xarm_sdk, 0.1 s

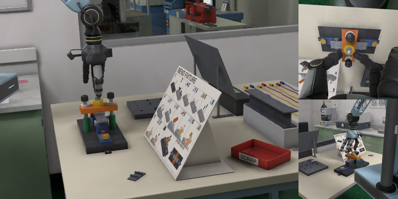R 580 5 191, 0 -1 -100, -35 93 -1, 31, tips 0 -29 176, 30 123 159, 0 26 178, -30 124 158. Base. Camera 1009 -1709 642, -13 95 -27, 99 12 -4
arm.set_servo_cartesian([580.4, 4.7, 190.6, -179.6, -0.2, -159.2])
arm.set_gripper_position(175)
arm.move_thumb(0.0, -29.2, 175.7)
arm.move_index(30.3, 122.8, 158.8)
arm.move_middle(0.0, 25.5, 177.8)
arm.move_ring(-30.3, 123.9, 157.7)
base.move(0.0, 0.0, 0.0)

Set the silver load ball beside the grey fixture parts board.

arm.set_servo_cartesian([579.8, 5.5, 185.7, -179.6, -0.1, -159.2])
arm.set_gripper_position(179)
arm.move_thumb(0.0, -29.2, 175.9)
arm.move_index(30.3, 124.6, 156.7)
arm.move_middle(0.0, 26.3, 177.9)
arm.move_ring(-30.3, 125.3, 156.8)
base.move(0.2, 0.0, 0.0)
